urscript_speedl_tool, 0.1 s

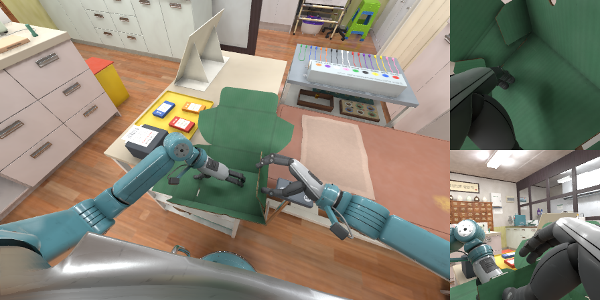R 104 403 200, -86 49 13, -15 -48 86, 50, tips 15 15 124, 21 80 126, 5 80 126. L -22 556 259, 4 100 8, -99 2 16, 96, tips 15 37 105, 21 -129 107, 4 -131 108. Base. Head 12 54. Camera 553, 0 81 59, 100 0 0

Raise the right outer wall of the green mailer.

speedl(in_tool([-0.026, -0.046, -0.118, 0.18, 0.13, 0.06]), a=5) # right
rq_move(120) # right
set_thumb([0.000, 0.000, 0.000]) # right
set_index([0.000, 0.000, 0.000]) # right
set_middle([0.000, 0.000, 0.000]) # right
speedl(in_tool([-0.051, 0.006, 0.004, 0.01, 0.00, -0.31]), a=5) # left
rq_move(0) # left
set_thumb([0.000, 0.000, 0.000]) # left
set_index([0.000, 0.000, 0.000]) # left
set_middle([0.000, 0.000, 0.000]) # left
set_base([0.000, 0.000, 0.00])
set_head([0.00, 0.00])
